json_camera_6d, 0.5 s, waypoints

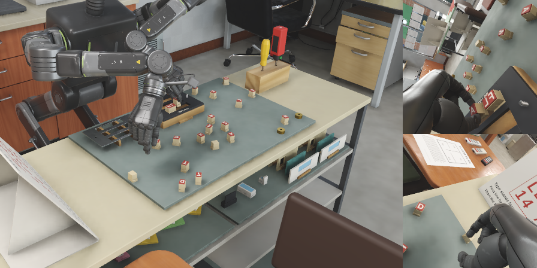R -137 32 1267, -4 85 52, -31 48 -82, 15, tips 15 26 124, 15 68 125, 7 43 74, -10 40 66, -22 39 59. L -84 -122 1556, 34 69 64, -70 -27 66, 6, tips 16 -32 124, 17 -61 126, 7 -45 63, -10 -43 56, -22 -42 51. Base. Camera 793, 4 -85 -52
{"right": {"position": [-0.137, 0.032, 1.267], "rotation": [0.950, 0.194, -0.244, -0.309, 0.481, -0.820], "gripper": 0.015, "thumb": [0.015, 0.026, 0.124], "index": [0.015, 0.068, 0.125], "middle": [0.007, 0.043, 0.074], "ring": [-0.010, 0.040, 0.066], "little": [-0.022, 0.039, 0.059]}, "left": {"position": [-0.084, -0.122, 1.556], "rotation": [-0.630, 0.673, -0.387, -0.699, -0.273, 0.661], "gripper": 0.006, "thumb": [0.016, -0.032, 0.124], "index": [0.017, -0.061, 0.126], "middle": [0.007, -0.045, 0.063], "ring": [-0.010, -0.043, 0.056], "little": [-0.022, -0.042, 0.051]}, "base": [0.000, 0.000, 0.000]}

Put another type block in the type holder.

{"right": {"position": [-0.137, 0.033, 1.267], "rotation": [0.950, 0.194, -0.244, -0.309, 0.481, -0.820], "gripper": 0.015, "thumb": [0.015, 0.026, 0.124], "index": [0.015, 0.068, 0.125], "middle": [0.007, 0.044, 0.073], "ring": [-0.010, 0.040, 0.066], "little": [-0.021, 0.039, 0.059]}, "left": {"position": [-0.086, -0.113, 1.556], "rotation": [-0.598, 0.680, -0.424, -0.729, -0.242, 0.640], "gripper": 0.000, "thumb": [0.017, -0.048, 0.119], "index": [0.018, -0.045, 0.120], "middle": [0.007, -0.045, 0.063], "ring": [-0.010, -0.043, 0.056], "little": [-0.021, -0.041, 0.051]}, "base": [0.000, 0.000, 0.000]}
